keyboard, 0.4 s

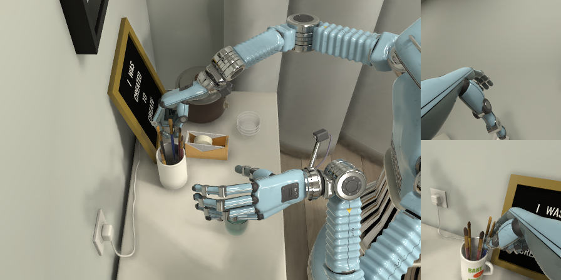R -123 1150 837, 1 86 -51, -100 -1 -4, 0, tips 17 75 126, 18 96 127, 7 69 78, -10 61 63, -21 61 54. L 10 891 531, -79 39 48, 62 44 66, 108, tips 16 -23 126, 25 -155 127, 7 -155 127, -11 -156 122, -28 -156 103. Camera 1324, -1 82 58, 100 1 0

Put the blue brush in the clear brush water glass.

R> d1 r71 w6 middle -1 0 -3 ring 0 2 -2 little -1 1 -1
